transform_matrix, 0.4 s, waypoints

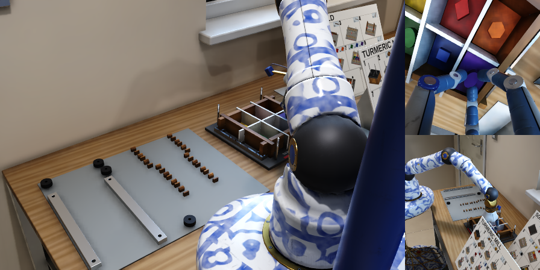R 389 -483 67, 3 5 -100, -14 -99 -5, 20, tips 0 -18 147, 15 8 146, -16 9 146. Base. Camera -131 470 662, 57 -62 -54, -73 -68 1
matrix: 0.990 -0.141 0.027 0.389 -0.142 -0.989 0.046 -0.483 0.020 -0.049 -0.999 0.067; gripper: 0.020; thumb: 0.000 -0.018 0.147; index: 0.015 0.008 0.146; middle: -0.016 0.009 0.146
base: 0.000 0.000 0.000

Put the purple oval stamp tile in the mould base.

matrix: 0.990 -0.141 0.027 0.389 -0.142 -0.989 0.046 -0.484 0.020 -0.049 -0.999 0.057; gripper: 0.005; thumb: 0.000 -0.011 0.144; index: 0.010 0.003 0.143; middle: -0.011 0.005 0.143
